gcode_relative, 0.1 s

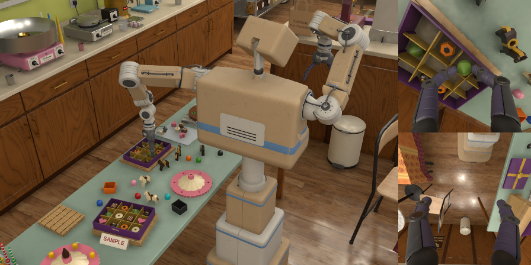R 385 -139 426, 0 0 -100, 0 100 0, 126, tips 0 -74 146, 0 74 147. L -23 543 51, 0 -1 -100, -71 -71 0, 25, tips 0 20 146, 0 -21 147. Base. Camera -1415 -617 1298, 71 45 -54, 52 -85 -3

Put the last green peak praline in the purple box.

T2 G91 G1 X0.0 Y0.0 Z0.0 A0.0 B0.0 C0.0 S10.1
